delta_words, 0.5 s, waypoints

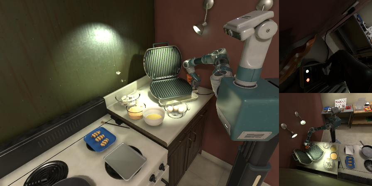R 455 656 1228, -20 98 -4, 85 16 -50, 10, tips 15 30 124, 15 64 125, 7 44 74, -10 40 66, -22 39 59. Base. Camera 714, -4 49 87, 100 7 0

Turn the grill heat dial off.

R left 4 down 1 away 1 tipaway 1 tipright 6 close 10t500509500i501493500m500500500r500500500l500500500 B500500500
